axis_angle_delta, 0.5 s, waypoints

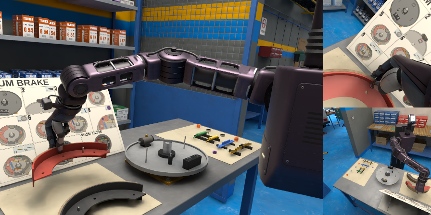R 633 -4 100, -16 5 -99, 93 -34 -17, 2, tips 13 30 104, 21 44 106, 5 45 105, -8 34 48, -18 34 44. Base. Camera 189 530 378, 28 -93 -22, -95 -30 8

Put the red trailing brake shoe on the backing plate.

position: -6.7 -5.2 3.7; rotation: 0.00 0.02 1.00 31.0; gripper: 0.0; thumb: 0.7 3.9 -2.6; index: -0.7 -2.2 -1.2; middle: -0.2 -1.8 -1.2; ring: 0.0 0.1 -0.1; little: 0.0 0.1 -0.1
base: 0.0 0.0 0.0
